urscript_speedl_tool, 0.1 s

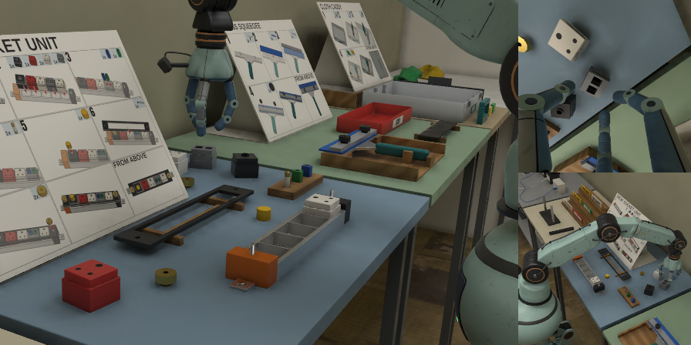R -87 263 1305, 0 100 0, 14 0 99, 51, tips 0 -56 147, 20 11 147, -19 11 147. Base. Camera 1145, 2 26 96, 100 -6 0

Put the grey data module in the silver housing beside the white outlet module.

speedl(in_tool([-0.001, -0.004, 0.050, 0.00, 0.00, 0.00]), a=5)
rq_move(164)
set_thumb([0.000, 0.000, 0.000])
set_index([0.000, 0.000, 0.000])
set_middle([0.000, 0.000, 0.000])
set_base([0.000, 0.000, 0.00])
